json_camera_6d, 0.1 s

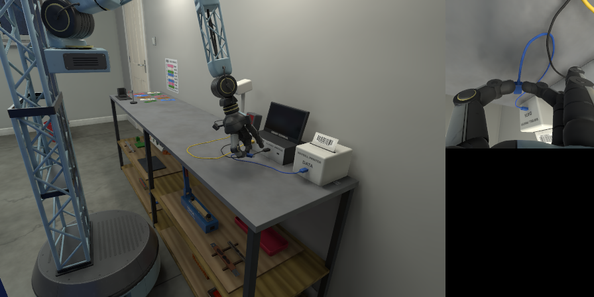R 94 22 1007, 33 91 25, 46 -39 80, 11, tips 0 -20 158, 30 103 174, 0 14 160, -30 95 176. Camera 480, 2 -92 -38
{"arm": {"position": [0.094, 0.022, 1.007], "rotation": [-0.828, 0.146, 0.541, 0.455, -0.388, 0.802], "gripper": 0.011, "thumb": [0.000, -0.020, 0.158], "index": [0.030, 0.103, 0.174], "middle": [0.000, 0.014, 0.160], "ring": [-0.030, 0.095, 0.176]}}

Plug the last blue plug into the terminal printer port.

{"arm": {"position": [0.112, 0.022, 1.016], "rotation": [-0.915, 0.221, 0.337, 0.219, -0.431, 0.876], "gripper": 0.000, "thumb": [0.000, -0.004, 0.149], "index": [0.030, 0.108, 0.170], "middle": [0.000, -0.010, 0.146], "ring": [-0.030, 0.094, 0.176]}}
